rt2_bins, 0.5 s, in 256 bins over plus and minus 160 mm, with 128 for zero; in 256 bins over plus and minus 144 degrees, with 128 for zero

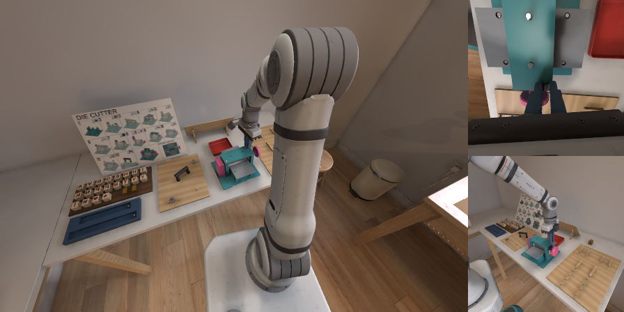R 516 -34 129, 0 0 -100, 94 34 0, 11. Base. Camera 0 135 657, 65 -13 -75, -19 -98 0

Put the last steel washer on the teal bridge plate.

0 128 129 142 128 128 130 195 128 128 128
